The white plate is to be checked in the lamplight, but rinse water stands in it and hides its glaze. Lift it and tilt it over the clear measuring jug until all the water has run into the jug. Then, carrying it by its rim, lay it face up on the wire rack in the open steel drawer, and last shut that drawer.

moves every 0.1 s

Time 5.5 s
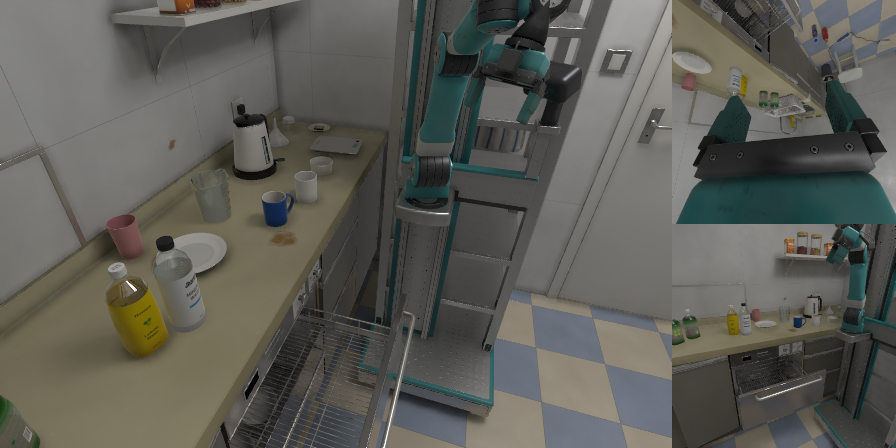C534 R580560433466590473571505430094e577546501

hold
R500501500
R500504498501502498500
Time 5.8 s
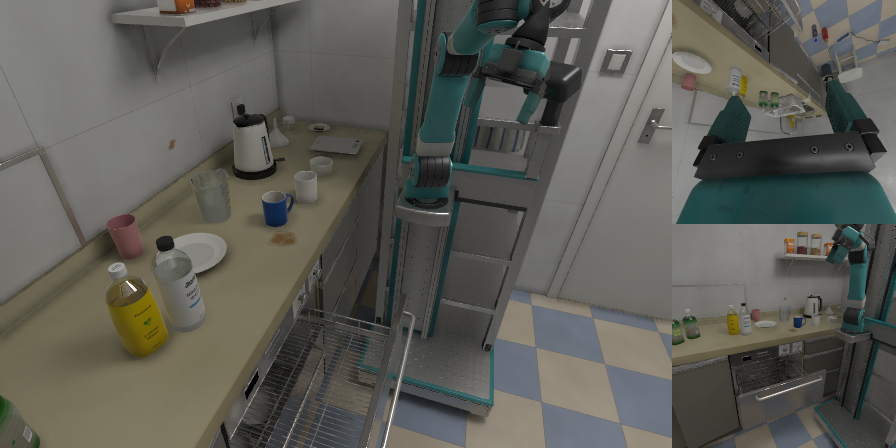C534 R580560433466590472571505430094e577546501

R500509496502505495500
R500514492503508491500
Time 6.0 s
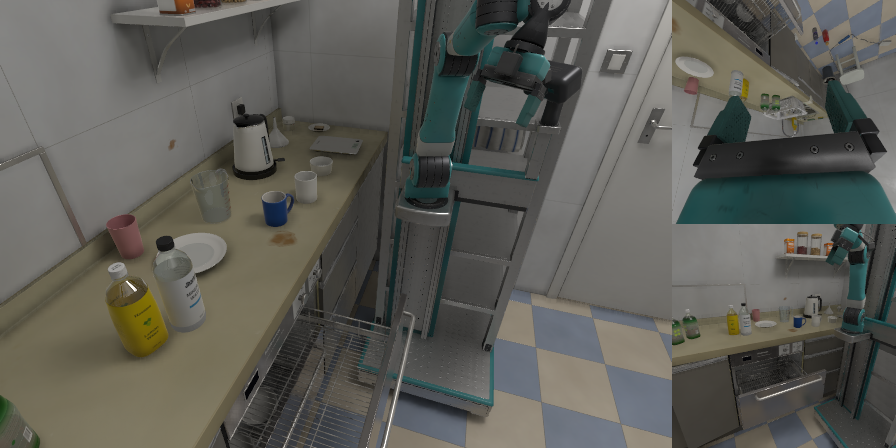C534 R580562432468592475569504428094e577546501

R500519489504511488500
R498525484504515485500
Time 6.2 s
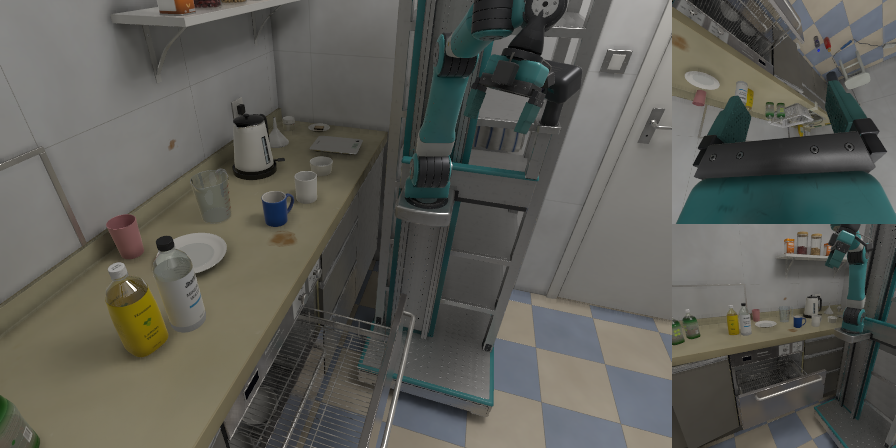C534 R580565430474594479564500423094e576547499

R495530479504520482500
R491533474502524480500
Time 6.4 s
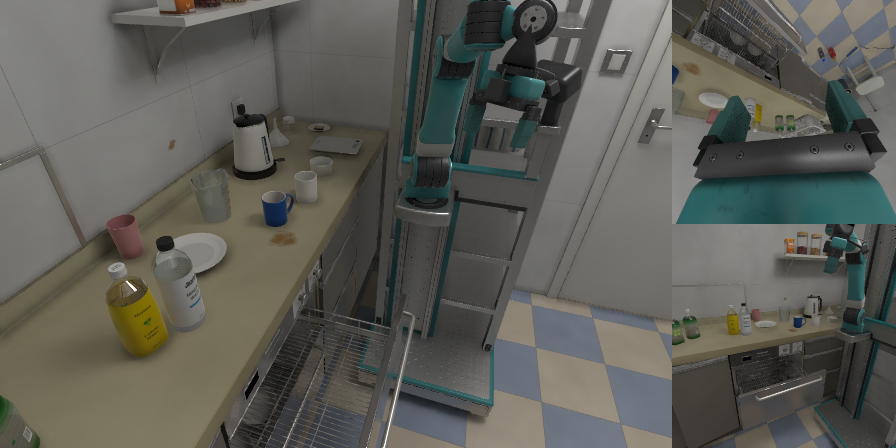C534 R579571426484598485552496415094e575547497

R485536469500527479500
R475539463498531480500e488505487
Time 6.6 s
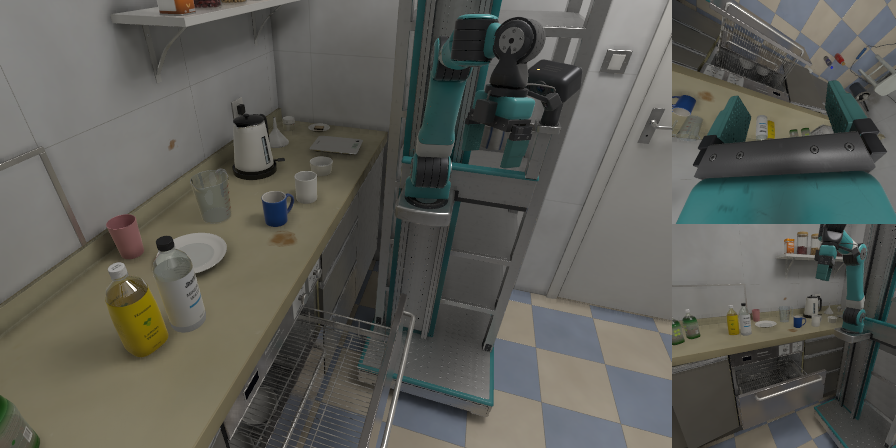C534 R576579420496599488535490407094e573548495

R462543460496536481500e485505487
R448545460494539485500
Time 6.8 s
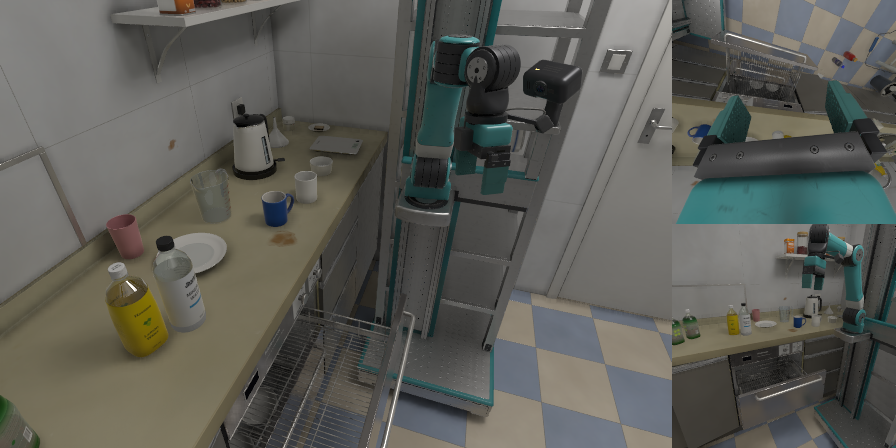C534 R569588411507599485508485401094e570549492

R431549464492542489500
R415553472491544494500
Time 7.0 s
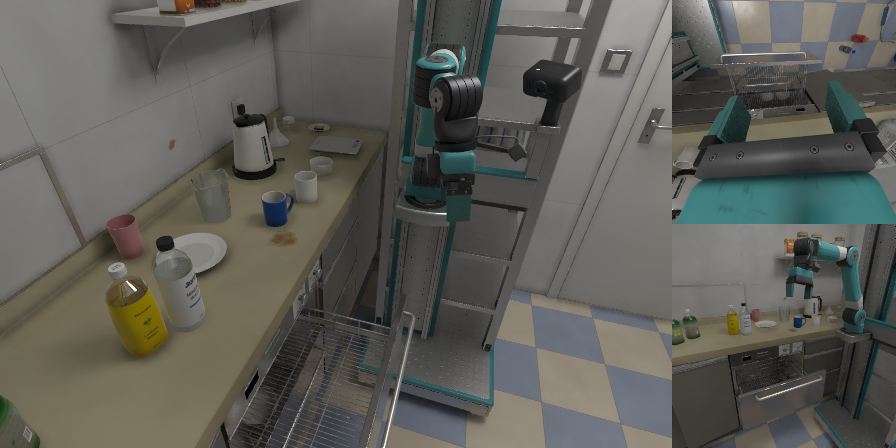C534 R556598404510597479478481404094e566551489

R396559486491547500500
R383562505493548507500
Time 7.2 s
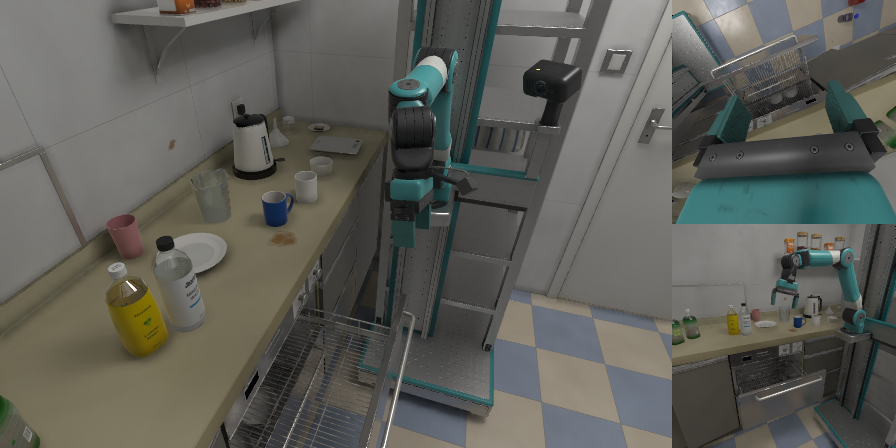C534 R535610400503595470448476418094e561553486

R377561527495547513500
R371561549497547518500
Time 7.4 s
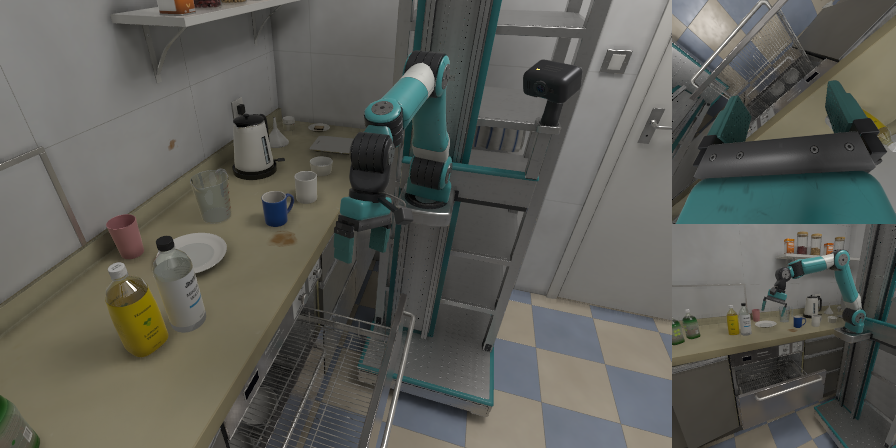C534 R511623404486594469426469440094e555555485

R378556567499543522500
R390548577501538524500
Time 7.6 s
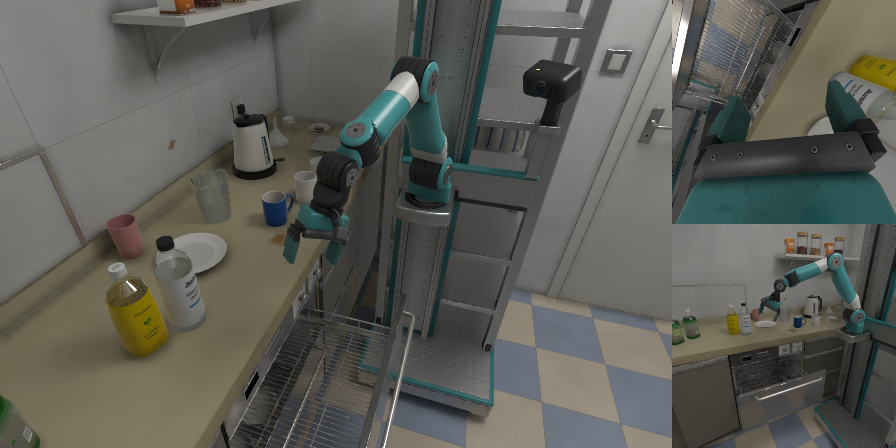C534 R485635417465590476416458465094e549558484

R408539579502532524500
R424532575502527523500
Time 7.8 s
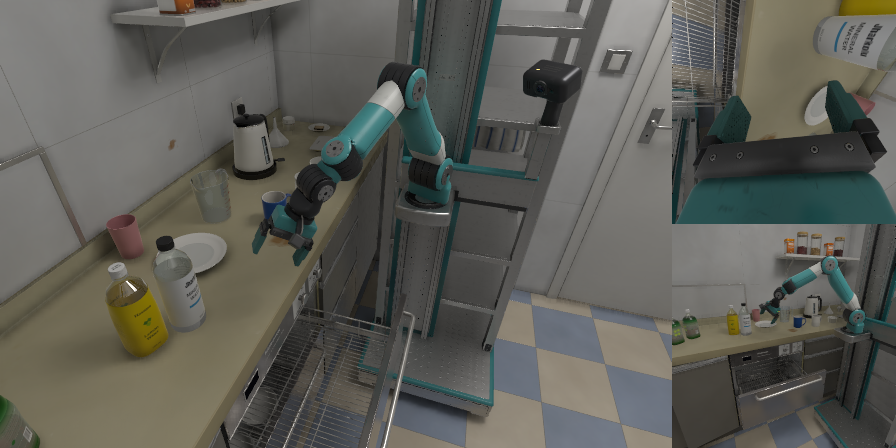C534 R466643433446583487418445483094e542561483

R438526569501522521500
R452521559500516519500
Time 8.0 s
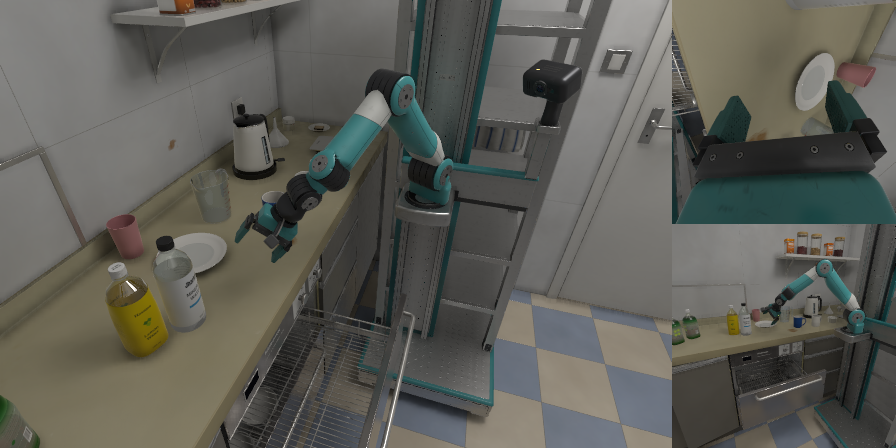C534 R452649447433574498426433496094e535564483

R462517552500513517500
R470514544500510515500
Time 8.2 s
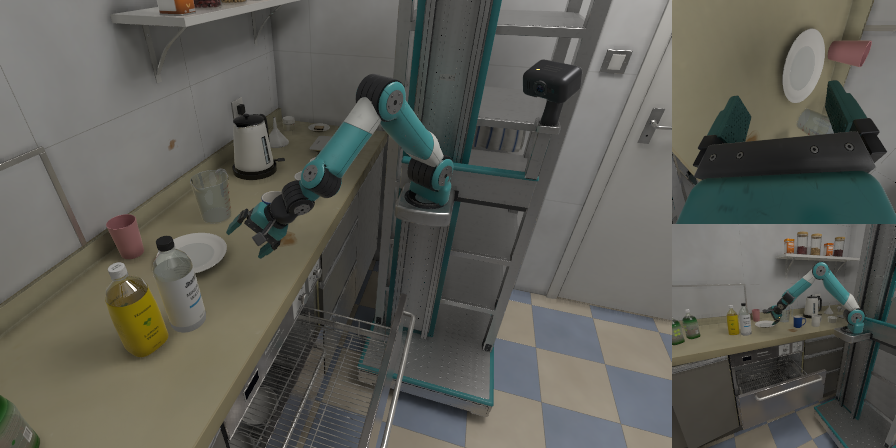C534 R444653458425566504434425502094e530568483

R476511538500508513500
R482508530500506510500
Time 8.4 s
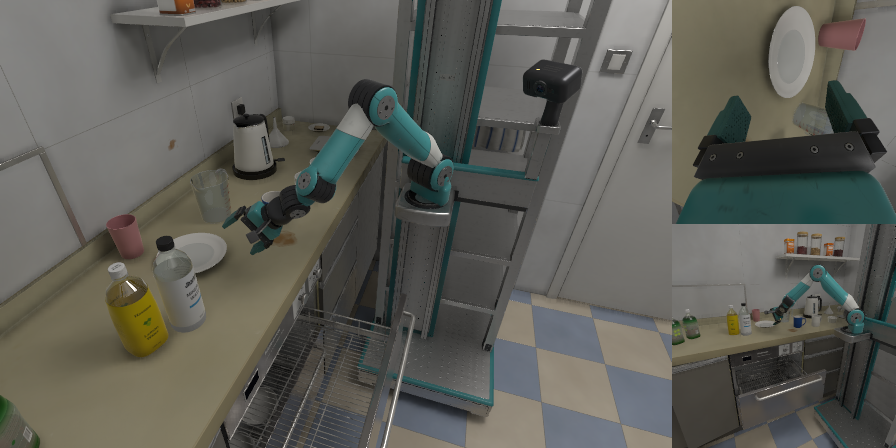C534 R439655467420559509442419506094e526570484

R488507522500504507500
R492504515500502505500
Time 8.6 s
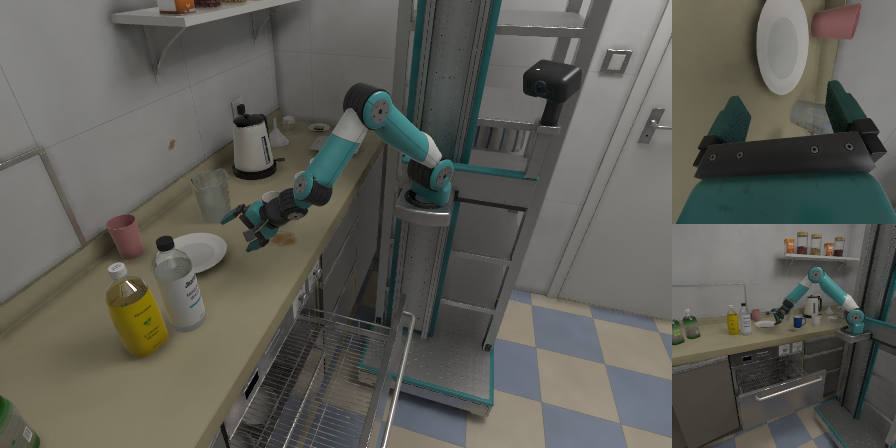C534 R436656472417554512446416508094e524572484

R496502508
hold
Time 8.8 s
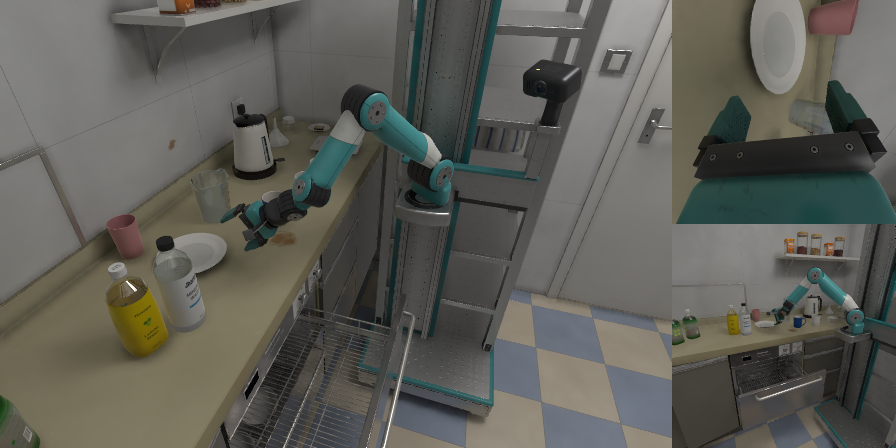C534 R435657474416552512448415508094e523573484

hold
hold
R498505500501500500460
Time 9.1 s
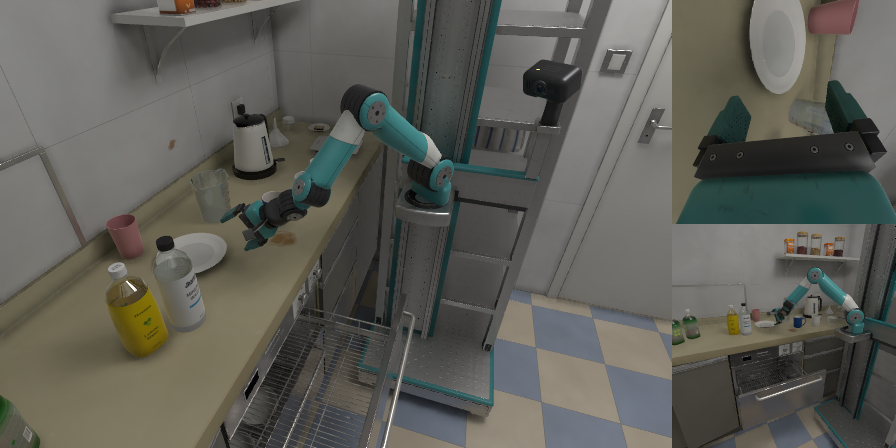C534 R435657474416552512448415508094e523573485

R494512501500500500460
R489523502500500500460
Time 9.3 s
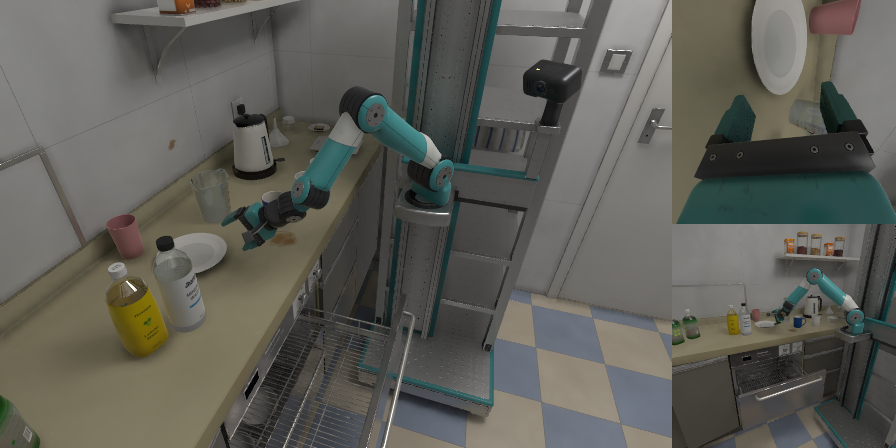C534 R434659474416553512448415508070e521575484

R484530502500500500460
R482536502500500500464
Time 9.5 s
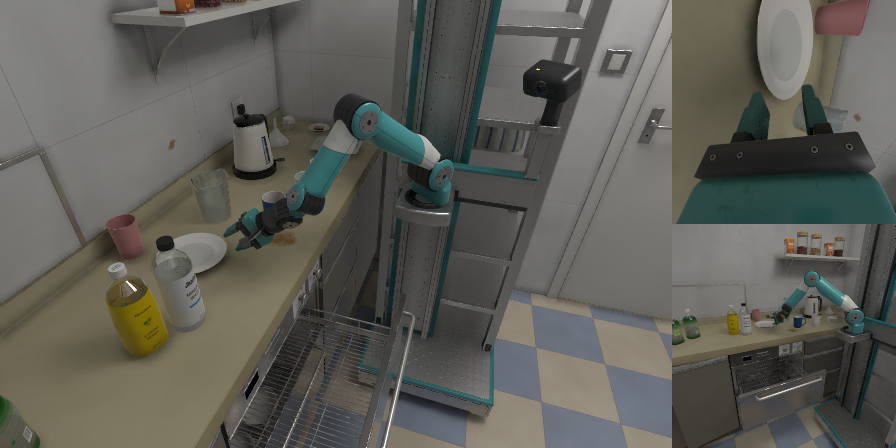C534 R431665474416553512448415508032e517580483

R481533503
R483527503
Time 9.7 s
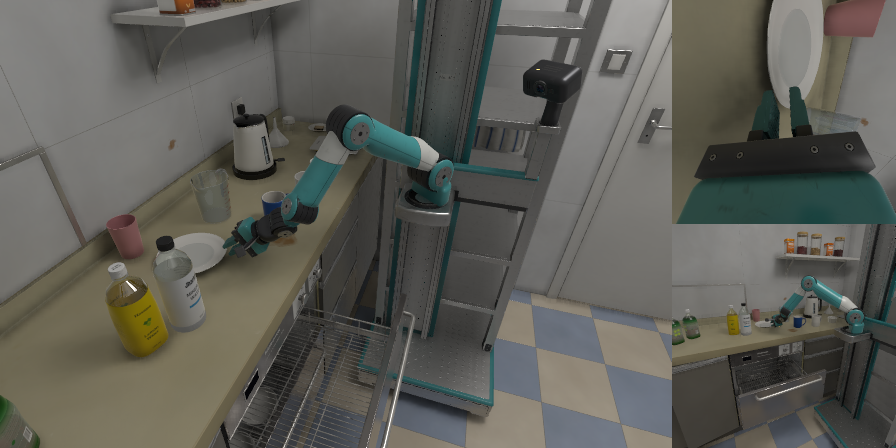C534 R427673475416552512448415508016e513586482

R486518502
R490509502
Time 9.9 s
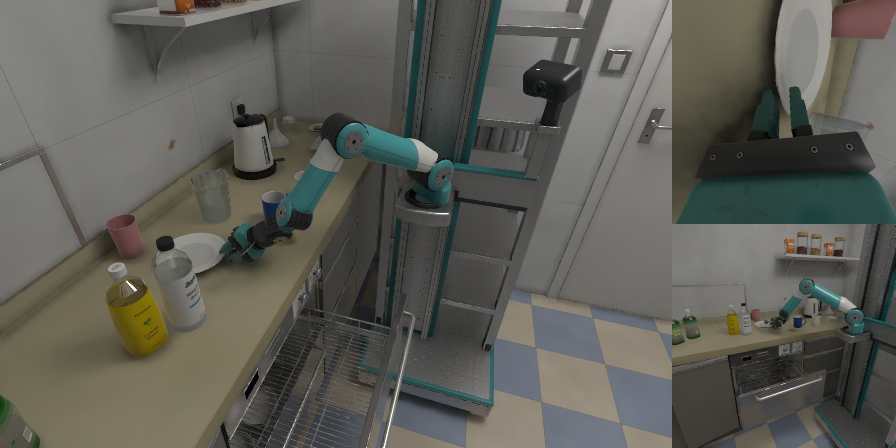C534 R424677475416552512448415508016e510590482

R494504501
R497501500
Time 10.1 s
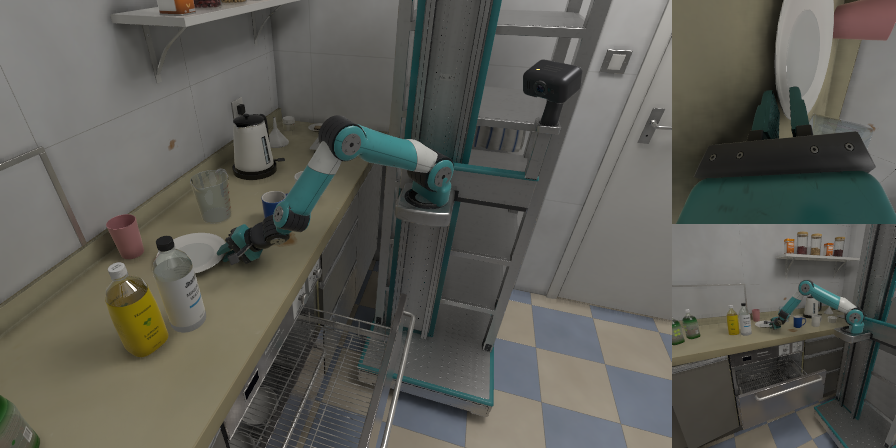C534 R422678476416552512448415508016e509592482

hold
R500499500
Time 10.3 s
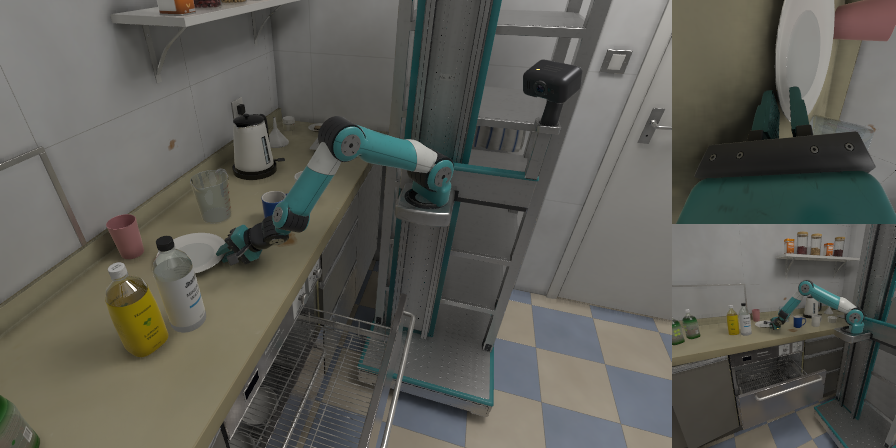C534 R422678476416552512448415508016e509592482

hold
hold
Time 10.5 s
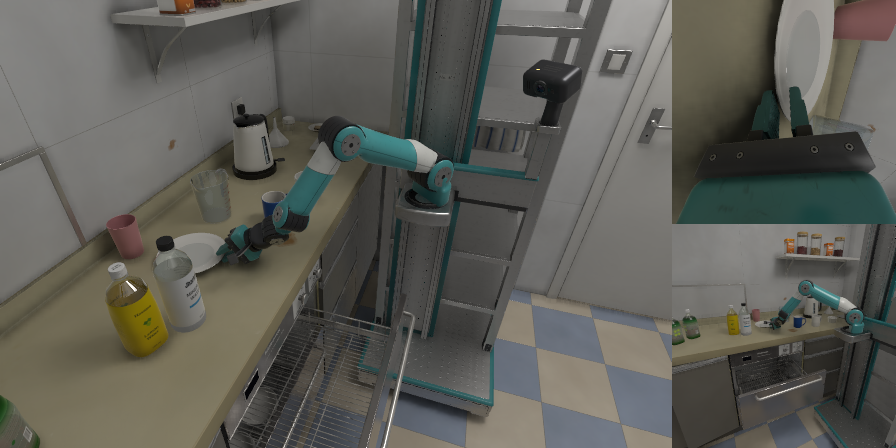C534 R422678476416552512448415508016e509592483

hold
R500501500
R498502499
